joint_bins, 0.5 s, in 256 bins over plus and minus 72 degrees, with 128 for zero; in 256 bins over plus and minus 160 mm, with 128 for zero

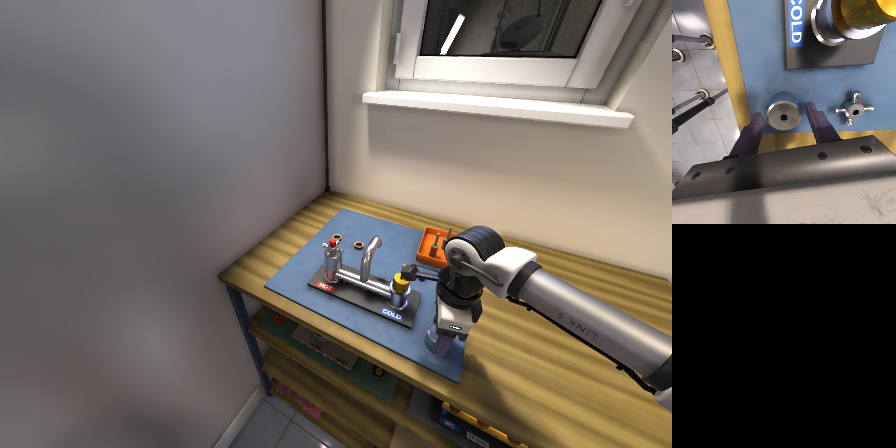R joints 84 103 -83 129 -76 87 139, 589 -111 47, 0 -1 -100, 100 -6 0, 58. Torso joints 497. Base. Camera 255 22 526, 79 20 -58, 25 -97 0

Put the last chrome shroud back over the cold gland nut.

128 127 126 129 126 127 128 43 128 128 128 128
